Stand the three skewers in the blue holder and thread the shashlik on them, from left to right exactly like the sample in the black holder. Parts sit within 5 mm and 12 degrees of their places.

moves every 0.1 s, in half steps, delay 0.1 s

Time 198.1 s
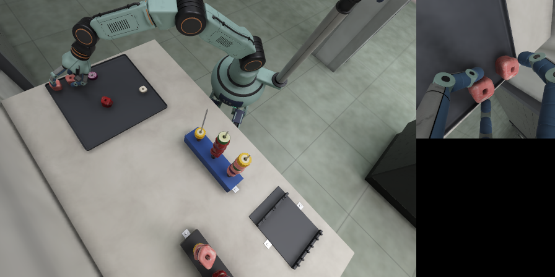C564 R385677388447582478417454531069t500488646i550529647m450529647e502602412

Rt500503500m510494500
Rm509494500
Rm509495500
Rm509494499
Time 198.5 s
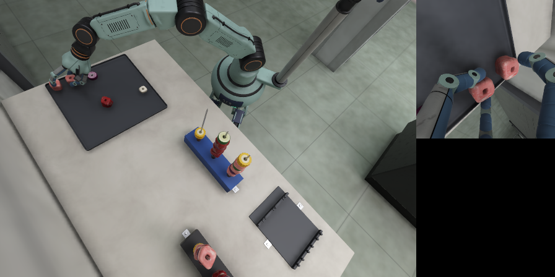C564 R385677388447582478417454531059t500491647i550529647m461523647e502602412

Rt500502499m510493498
Rt500503499
Rt500505498
Rt500506497
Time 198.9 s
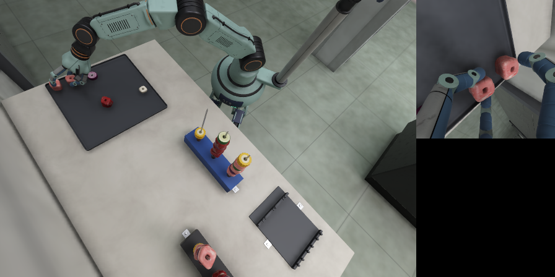C564 R385677388447582478417454531057t500491647i550529647m463522647e502602412

Rt500507497
hold
hold
R500472500
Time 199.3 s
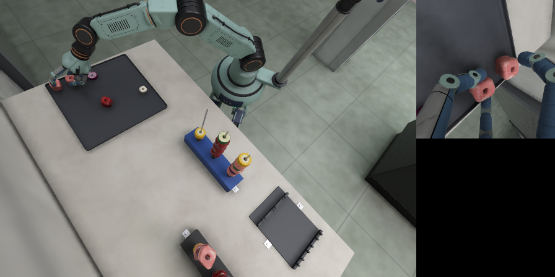C564 R385677388447582478417454531056t500493647i550529647m462523647e502602412

R506444498499498498500
R530422484500496493500
R557416469502494484500
R579424457502492477500
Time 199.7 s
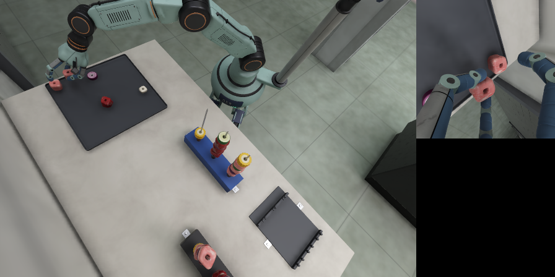C564 R390664386450584477414457529056t500493646i550529647m462523647e505598413

R596436450498490472500
R603442446499490469500
R606440443501490468500
R606442443501488468500
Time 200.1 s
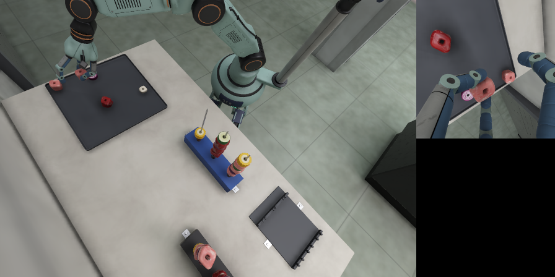C564 R411650375469592474406475524056t500493646i550529647m462523647e514589410

R603442446499488469500
R603442446499490469500
R605442444501490468500
R606442443499488469500
